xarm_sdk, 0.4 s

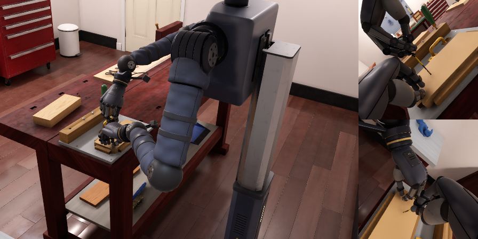R 453 51 110, 1 -1 -100, -2 100 -1, 0, tips 11 48 121, 20 43 122, 3 57 125, -12 51 119, -28 50 109. L 432 99 38, 36 -13 -92, -87 32 -38, 2, tips 14 -39 124, 21 -55 126, 4 -55 125, -12 -56 122, -28 -58 109. Base. Camera -296 1071 848, 37 -79 -50, -89 -46 7
right.set_servo_cartesian([453.5, 50.6, 110.1, -179.3, 0.3, -179.0])
right.set_gripper_position(0)
right.move_thumb(10.8, 47.9, 120.8)
right.move_index(20.2, 43.2, 122.1)
right.move_middle(3.3, 57.0, 125.1)
right.move_ring(-12.2, 50.8, 118.9)
right.move_little(-28.0, 50.5, 109.0)
left.set_servo_cartesian([432.0, 98.9, 37.5, -157.6, 0.0, -110.0])
left.set_gripper_position(14)
left.move_thumb(14.2, -38.7, 123.8)
left.move_index(20.8, -55.2, 125.5)
left.move_middle(4.2, -55.3, 125.5)
left.move_ring(-12.3, -55.8, 122.0)
left.move_little(-27.9, -57.8, 109.2)
base.move(0.0, 0.0, 0.0)

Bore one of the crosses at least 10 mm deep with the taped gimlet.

right.set_servo_cartesian([451.1, 62.1, 111.2, -179.9, -0.2, -216.1])
right.move_thumb(22.7, 77.9, 101.8)
right.move_index(19.0, 28.0, 113.1)
right.move_middle(4.9, 42.9, 117.9)
right.move_ring(-12.2, 50.6, 118.9)
right.move_little(-27.9, 50.4, 109.0)
left.set_servo_cartesian([430.4, 100.6, 29.2, -158.2, 0.0, -110.0])
left.set_gripper_position(162)
left.move_thumb(15.1, -22.5, 126.8)
left.move_index(20.7, -55.3, 125.1)
left.move_middle(4.3, -55.4, 125.2)
base.move(-0.1, 0.0, 0.0)
